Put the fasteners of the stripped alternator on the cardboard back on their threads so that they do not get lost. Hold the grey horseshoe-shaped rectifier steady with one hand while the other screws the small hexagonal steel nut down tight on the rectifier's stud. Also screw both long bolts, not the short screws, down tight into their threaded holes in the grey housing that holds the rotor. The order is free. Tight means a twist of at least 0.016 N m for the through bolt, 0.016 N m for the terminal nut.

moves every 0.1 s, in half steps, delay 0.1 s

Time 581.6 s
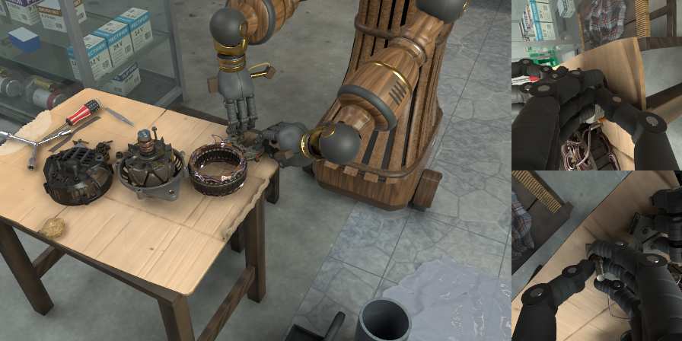C543 R485675477504599490541490409008t500489644i523505645m500514647r477502645e524625558 L503679463445554564534584458000t500507644i523497645m500493647r477492647e586602478

hold
Rt500502499m500498499
Rt500500501m500499500
Rt500498500i500502500m500501500r500502500
Rt500497500i500503500m500503500r500503500
Rt500496500i500505500m500504500r500505500
Rt500491500i500511501m500508500r500513501
Rt500487500i500513501r500515501
Rt500490500i500511501m500503499r500513501
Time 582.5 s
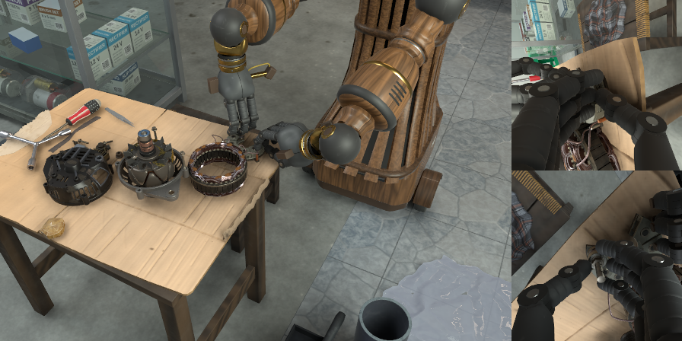C543 R486676478504599490541490410018t500484644i523510645m500519647r477508645e524625558 L503679463445554564534584458000t500507644i523497645m500493647r477492647e586602478

Rt500496501i500507501m500500499
Rm500499500r500504501
Rt500501500
Rt500501500
hold
